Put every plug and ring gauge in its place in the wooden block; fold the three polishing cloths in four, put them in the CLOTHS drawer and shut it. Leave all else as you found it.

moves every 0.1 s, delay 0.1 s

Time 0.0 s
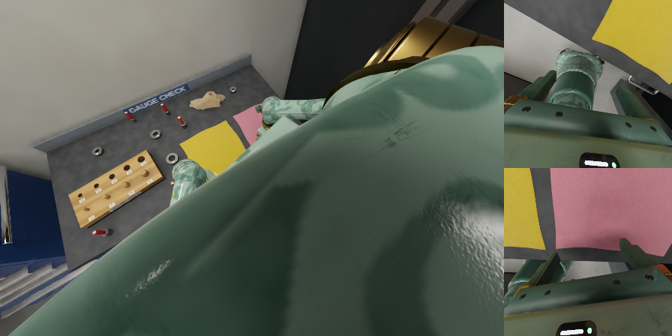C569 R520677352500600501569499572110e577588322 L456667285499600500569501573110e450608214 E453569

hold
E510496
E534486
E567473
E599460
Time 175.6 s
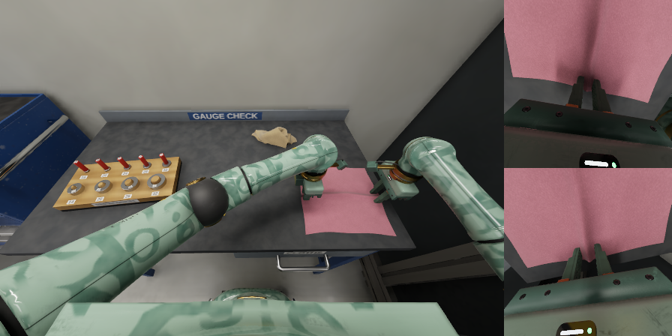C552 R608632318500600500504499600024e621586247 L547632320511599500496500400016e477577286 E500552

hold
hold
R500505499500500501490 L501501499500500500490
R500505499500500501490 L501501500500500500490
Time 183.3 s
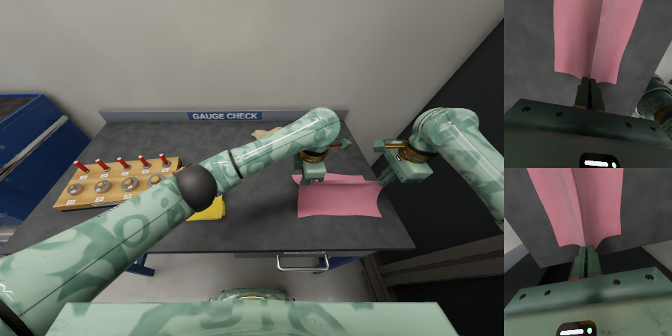C552 R603612321500600500502500600003e625575254 L542612322511599501499501400003e472572292 E500552

R486480507500494500500e498491515 L486482494499494500500
R485481509500492500500 L485482491500492500500
R483483511500489500500 L486483489500489501500
R481484513500487500500e494488520 L486485487499487501500
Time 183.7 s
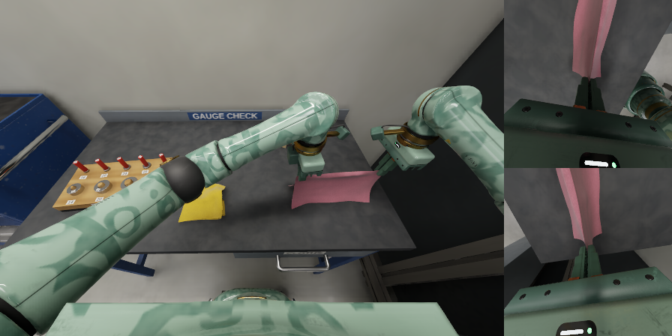C552 R596602325501600500490500600003e623570264 L535602319512599502510501401003e463569297 E500552

R481488514500487500500e493487520 L486488486499487500500
R481491514500487500500e491490520 L487492485499487500500
R481495513500487500500e491494517 L489496485499487501500
R482498512500487500500e490496515 L491499486499487501500
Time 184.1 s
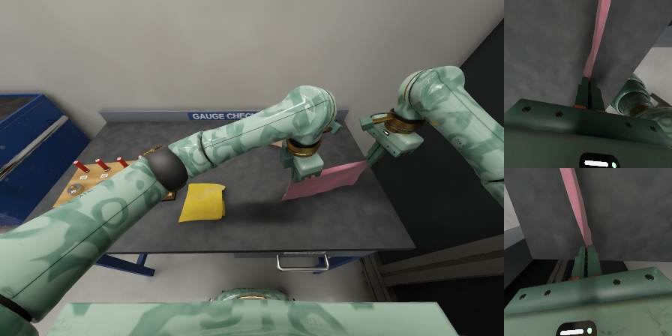C552 R588598331501600500470501595003e620565272 L529597313511599504530501405003e456566300 E500552

R482498512501486500500 L493499486499486500500
R482498512501486500500 L494499485499486500500
R481499511500486500500 L495499484500486500500
R480499511500486500500e488498514 L496499485500485501500
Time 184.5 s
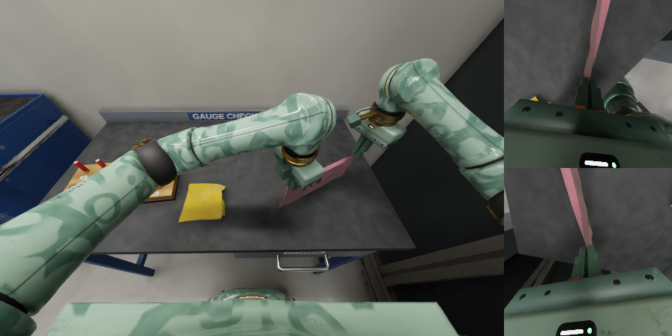C552 R580598337501600500451501587003e614565279 L527597307510599506549500413003e452563302 E500552

R480499511501485500500e488497514 L497500485499485501500
R479499510501485500500e487498513 L499500484499486500500
R479499509500485500500e486497513 L500499484500486500500
R479499509500485500500e485499512 L500499485500485500500
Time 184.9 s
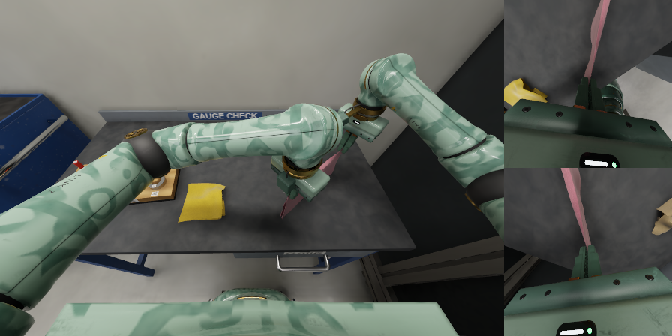C552 R570597342500600500432501574003e608564286 L526597300508599508568501427003e452559303 E500552

R478499508501485500500 L501499487499485500500
R477499507501485500500 L502499488499485500500
R477499507501485500500 L503500488500485500500e507492500
R477499507501485500500e484497511 L504500489500485500500e509493500
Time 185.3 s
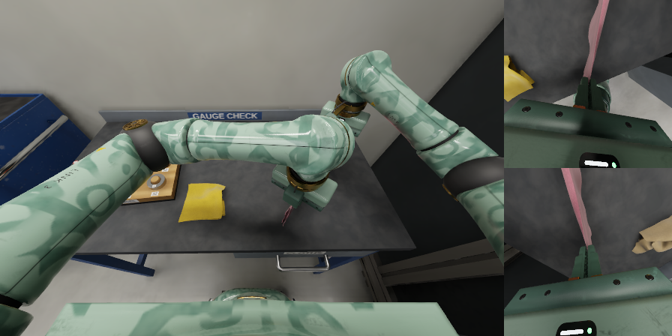C552 R560597345500600500417501556003e600564291 L527597295506599510583500445003e454555303 E500552

R477500506500485500500 L506500490499485500500e510491500
R476500506500484500500 L507499491499484500500e512489499
R474499505501482500500 L510499491500482500500e515489498
R474499504501481500500e483498509 L512500492500481500500e517489497
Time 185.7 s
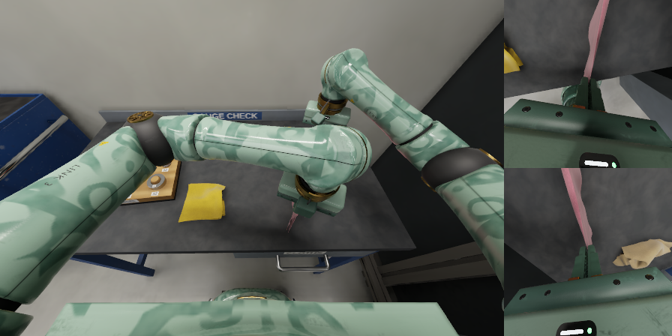C552 R550598348500600499406501534003e591564295 L530597291503599511594500467003e460550303 E500552

R475500503501482500500e484496508 L511501493499482500500e515491497
R475500503501484501500 L510500495499484500500e513492497
R477501501501487500500 L506500496500487500500e508494498
R480502500501490500500 L501502497500491500500
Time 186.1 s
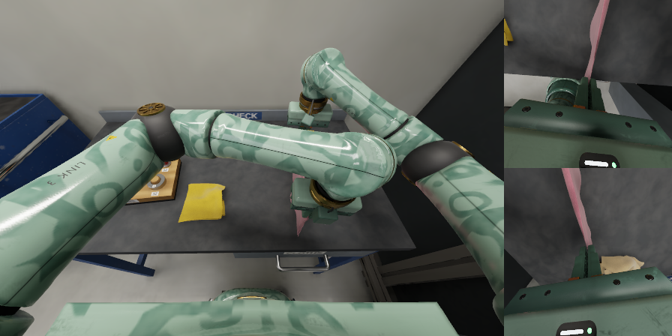C552 R540598350500600500401500510003e586563298 L534597289500599511600501490003e464547302 E500552

R481505500 L493506498499495500500
R481510500500499500500 L485510499
R479514500 L479514499
R477516500 L477516498
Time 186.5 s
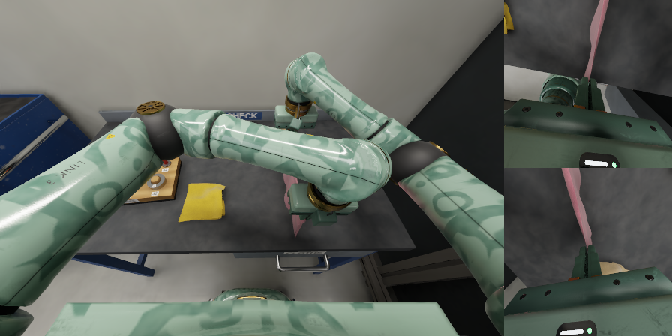C552 R531601350500600499400500501003e578565300 L531600289499599511600501500003e462548303 E500552

R477516500 L477517498
R477516500 L477517498e477517502
R478517500 L478517498
R479518500 L479518499
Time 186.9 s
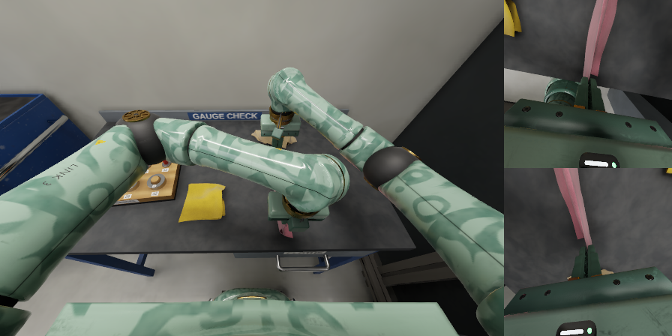C552 R521608350501600499400501501003e569569300 L521607289499599511600501500003e453553304 E500552

R479517500 L479519499
R480517500 L479519498
R480518500 L479519498
R479518500 L479518499e477518494
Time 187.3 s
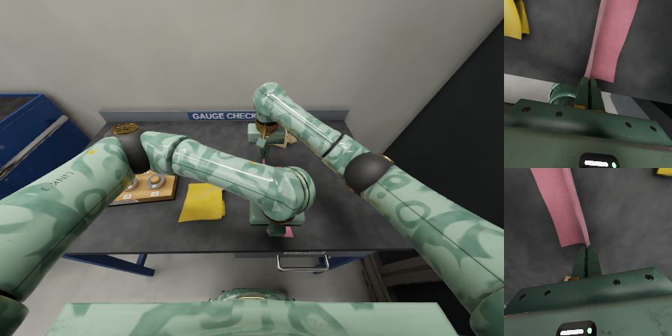C552 R511617350501600499400501501003e558573298 L511617289499599511600501500003e441561303 E500552

R479518500 L479518498
R479517500 L479519498
R479516500 L478518498
R479515501 L478516499
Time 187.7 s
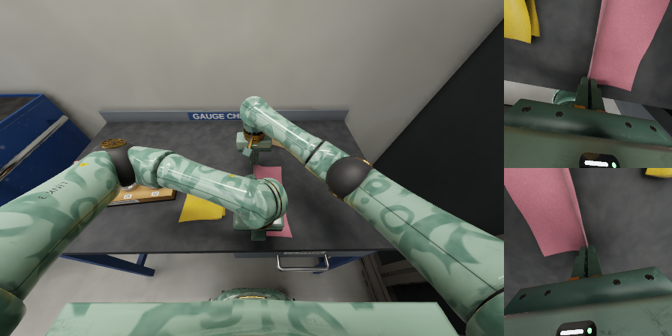C552 R502626350501600499400501501003e548574297 L501625289499599511600501500003e431568301 E500552

R483512501 L482513499
R488507500 L488509498
R494503500 L494504498
hold
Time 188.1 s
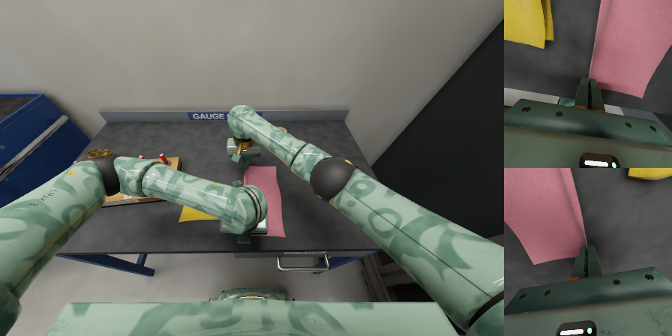C552 R495631350501600499400501501003e543573296 L495630289499599511600501500003e426570299 E500552

R500499500501500501500
hold
hold
R500499501501500500523 L500500499500500500523
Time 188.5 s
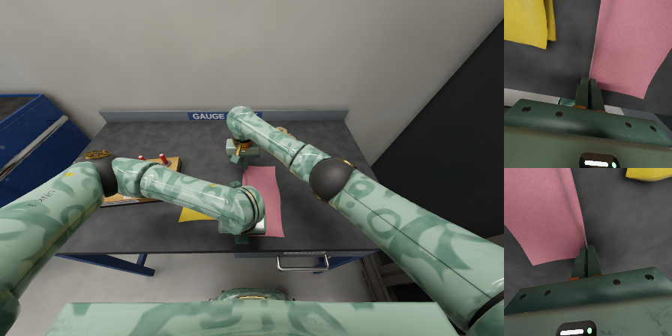C552 R495631350500600500400500501003e542573296 L494630289499599511600501500003e425571298 E500552

R500498501501500500527 L500499499500500499527
R500497500500500500500 L500497500
R500497499 L500497500
R500498499 L500498500
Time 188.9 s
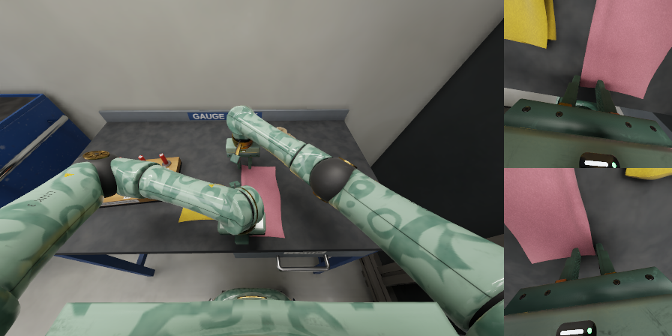C552 R495630350500600500400500501030e542573296 L494630289500599511600500500030e424570298 E500552

hold
hold
R501487499 L499487501
R503475498500501500500 L498476502500501501500
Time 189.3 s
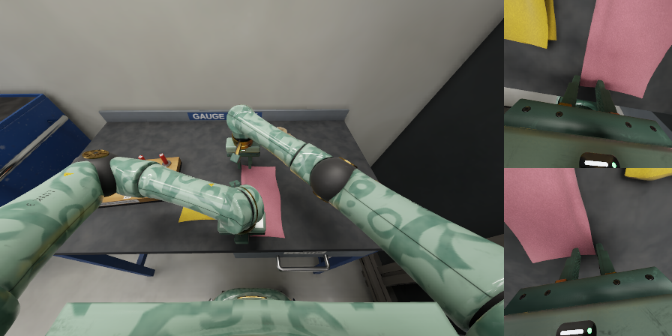C552 R495628350500600500400500501030e543573296 L494627289500599511600500500030e424568299 E500552

R506477497500506500500 L497479504499506501500e497488504
R509486496499511500503 L497487505499512500503
R513491496499514500500 L495491507499515500500
R517493496499515500500 L495493508499515500500
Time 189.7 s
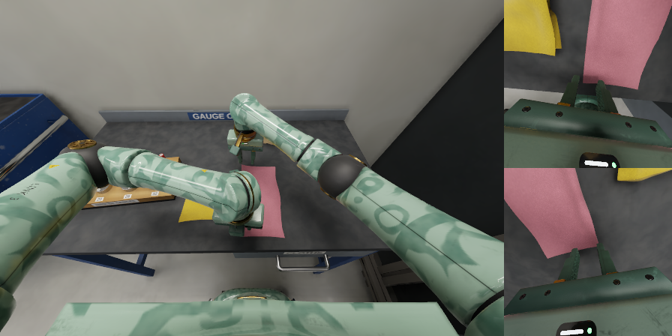C552 R498621349500600500401500513033e547573297 L493620291501599510599500487033e423565300 E500552

R521494495499515500500 L495494509500515501500
R523495494499515500500 L495494509500515501500
R524495494499515501500 L494495510499515500500
R525496494498515501503 L494496510499515500503
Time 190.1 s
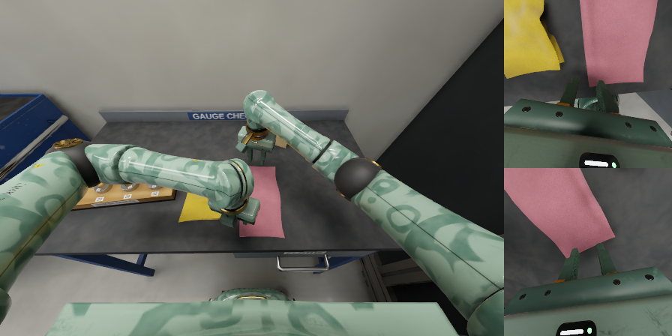C552 R507618347499600500406499535033e557575297 L490618295503600509593501464033e418564299 E500552

R525497493498515500500 L495497510499515500500
R523498492499515500500e523505496 L495497510499515500500
R520499491499515500500 L495498510500515500500
R518499491498515500500 L495499510500515500500e495505496
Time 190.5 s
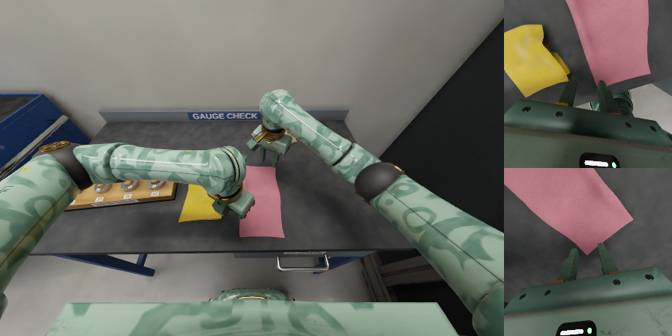C552 R518617343498600499419499559036e571577295 L488616300505600507581500441036e413564297 E500552

R514499490499515500500 L497499509499515501500e497506497
R510500488499515500503 L497499510500515501503
R507500488499515499500 L498500509500515500500
R505500488500515499500 L499500509500514500500
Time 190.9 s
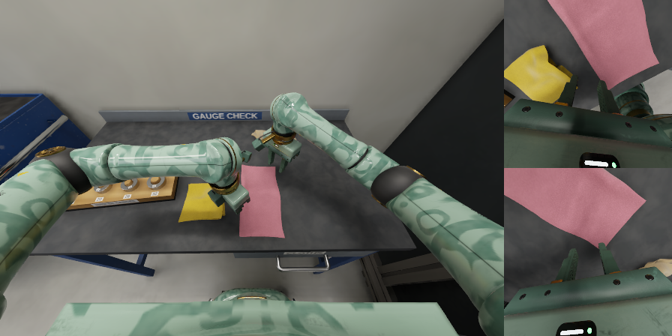C552 R523616339498600498433500574039e577577294 L486616304505600505567500426039e412566296 E500552

R505500487500515499500 L500500510500514500500
R506501486500515499500 L501501510500515500500
R506501486500515498500 L502501510500515500500
R505502486500515498500 L502501510501515500500
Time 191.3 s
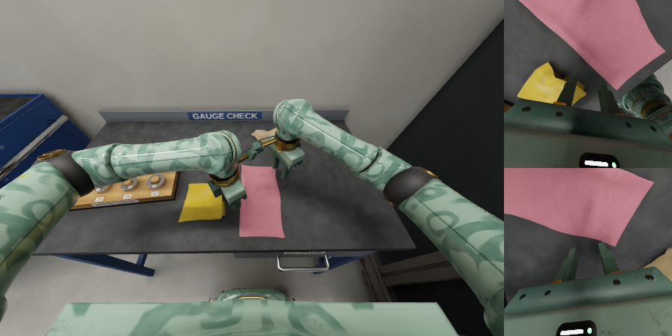C552 R525617333499600500452500588039e583577293 L487617308506600503548500413039e412567296 E500552

R505502486500515499500e510501496 L503502510501515499500
R506502485500515499500e510501495 L504502510500515499503
R505503484500515499500 L505503510500515500500
R505504484500515499500 L505503510501515500500
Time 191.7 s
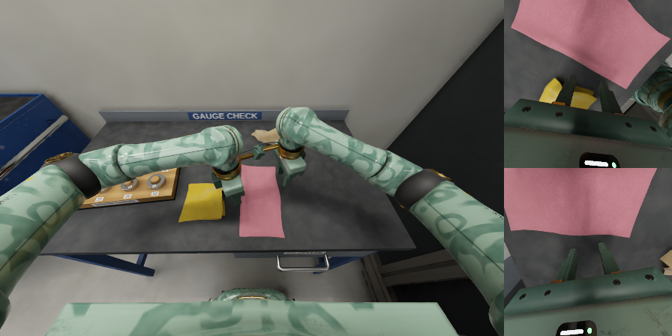C552 R528618326501600500476500597039e589576291 L488618314507600501524500403042e415570296 E500552

R505505484500515499500 L505504510501515500500
R505504484500514499500 L506504510500514500500
R504503487500511499500 L505503508500511500500
R503502491500508499500 L503502505501508500500
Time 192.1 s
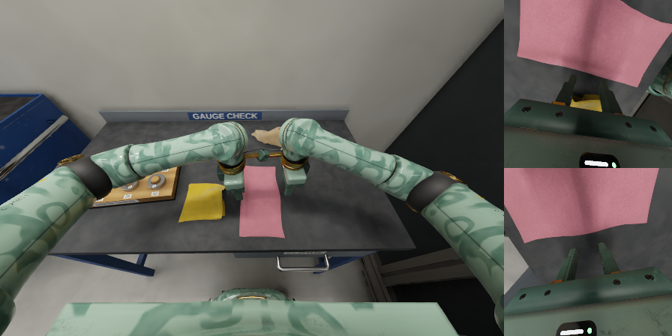C552 R530620320503600501497499600039e593576289 L491620318507600500503499400042e419571296 E500552

R501501495 L501501502501504500500
hold
L500499500500500500500
hold
R500500500 L500500500
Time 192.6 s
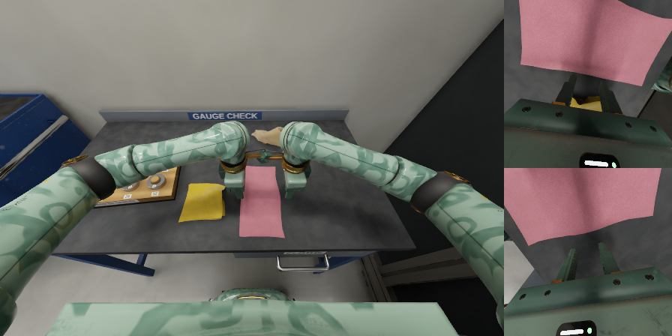C552 R530621319503600500500500600039e593576289 L491620319507600500499500400042e419572296 E500552

R499504500 L500503500
R497508500 L501506500
R496511500 L501509500e503509497
R495513500 L501511501500500501500e504510496
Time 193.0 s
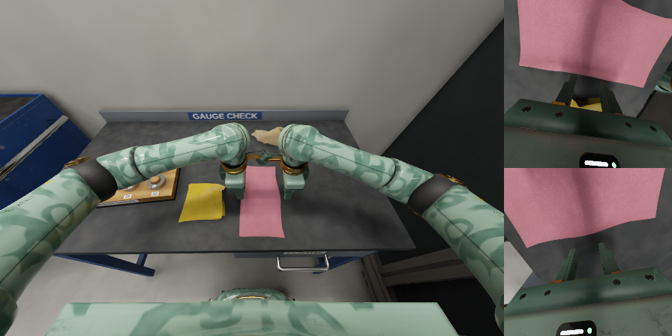C552 R529624319503600500500500600039e592578288 L491623319507600500499500400042e420574296 E500552

R495514499 L501512501
R496513500 L501512501
R496511500 L501509500
R497507500 L500505500
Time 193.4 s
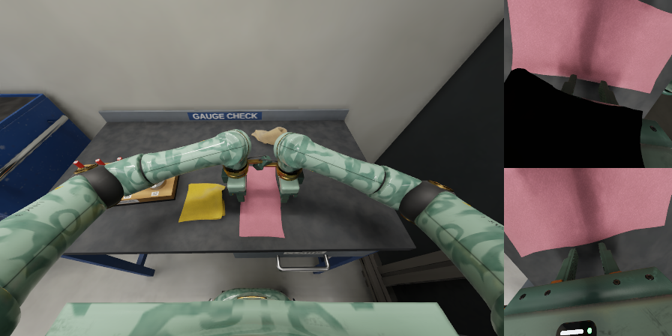C552 R527630319503600500500500600039e589582287 L492628320506600500499500400042e421577294 E500552

R499504499e497506497 L500503500500500501500
R500501499
hold
R500499500
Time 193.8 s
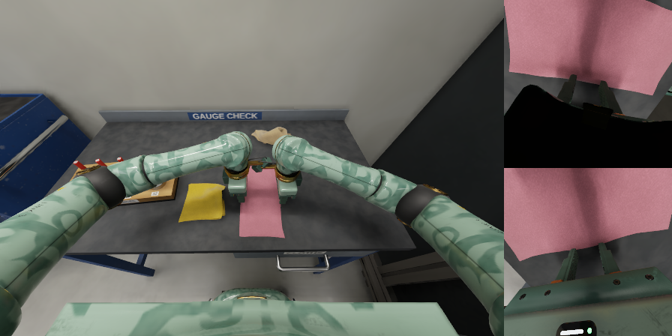C552 R527631319503600500500500600039e589583286 L492629320505600500499500400042e422577294 E500552

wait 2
R500501500 L498501499
R499502500 L497503499500500501500
R499502499 L497506500500500503500
R500503499 L498507500
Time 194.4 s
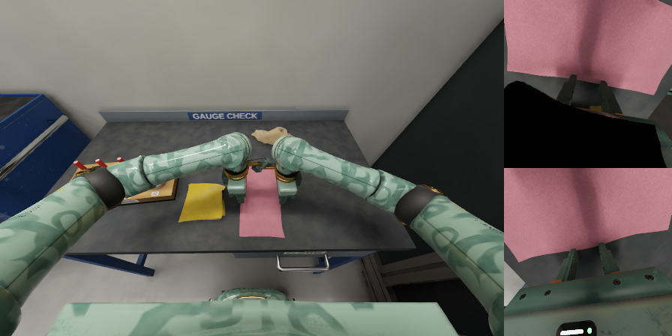C552 R527632319503600500500500600039e589584286 L491630320504600500499500400042e422577294 E500552

R500503499500500500497 L499505499
R500503499500500500496 L500504499
hold
L500502500500500501500
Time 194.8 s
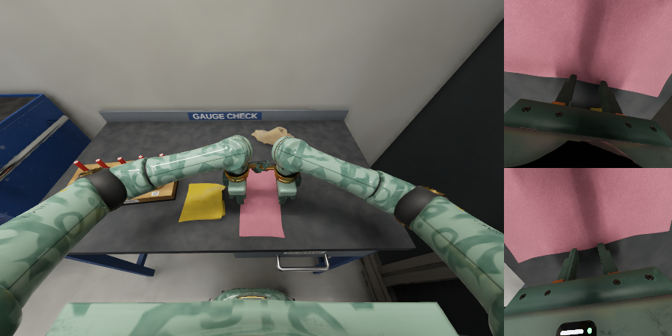C552 R527632319503600500500500600036e589584286 L491632320502600500499500400042e422578294 E500552

hold
hold
R500503500500501499503
hold
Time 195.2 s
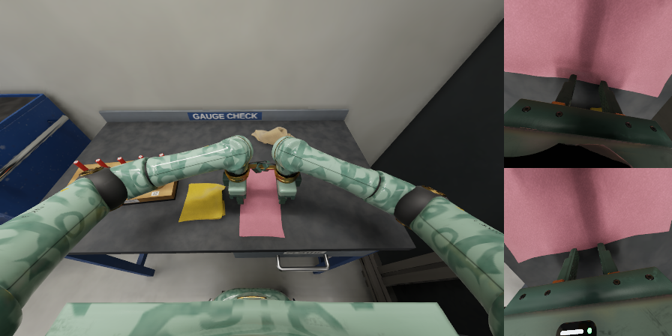C552 R527632319503600500501500600038e588584286 L491632320502600500499500400042e423578294 E500552

R500503499500500500500
hold
hold
R500503499500500500490 L500502500500500500490
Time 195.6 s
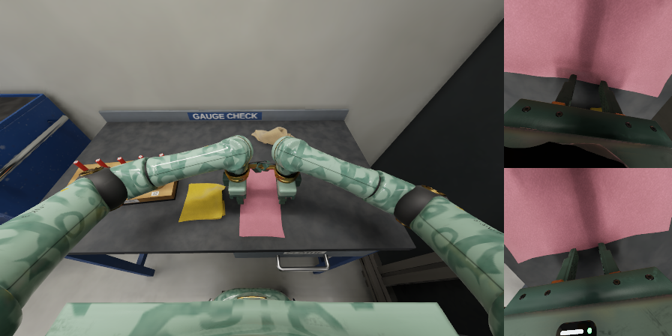C552 R527632319503600500501500600038e589584286 L491632320502600500499500400042e423578294 E500552

R500503499500500500490 L500502500500500500490
hold
hold
R501503500500500499492 L500502500499500500490
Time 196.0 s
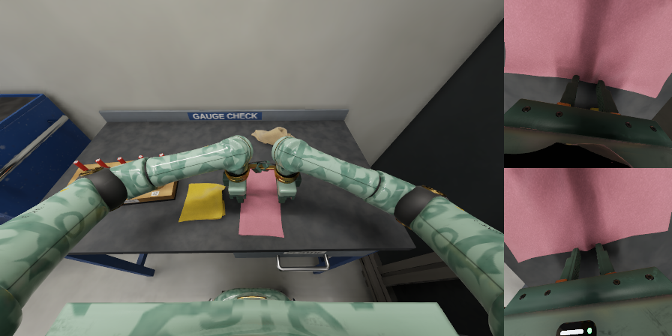C552 R527632319503600500500500600029e589584286 L491632320502600501499501400033e422578294 E500552

L500502500499500500490
L500502499
R500503500500500500500
R500503500500500500490 L500502499500500500492
R501503500500500500490
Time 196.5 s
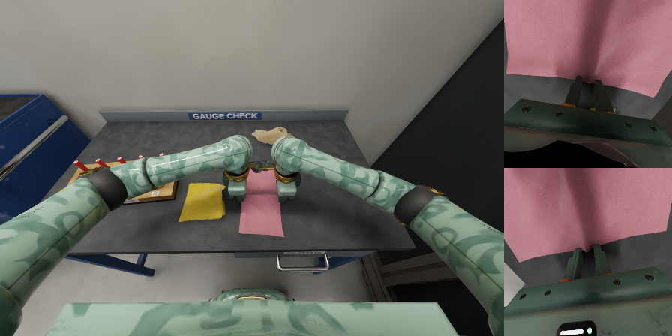C552 R527632319503600500500500600022e588584286 L491632320502600500499500400023e422578294 E500552

hold
hold
R501502500500501499495 L500502499499500501492
hold
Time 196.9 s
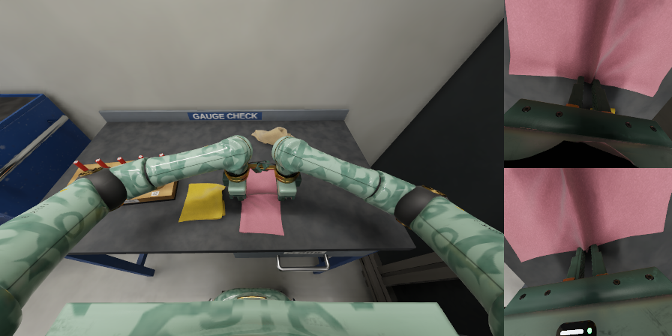C552 R527632319503600500501500600008e589584286 L491632320502600500499500400010e422578294 E500552

hold
hold
R500503500500500500495 L500502499500500500495
L500502499500500500495
hold
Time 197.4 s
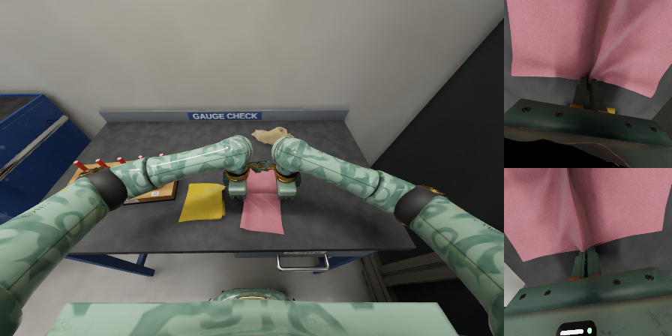C552 R527632319503600500501500600002e588584286 L491632320502600501499501400008e422578294 E500552

hold
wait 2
R501496500 L500496499
R501490500 L500490499
R500483499 L500484499
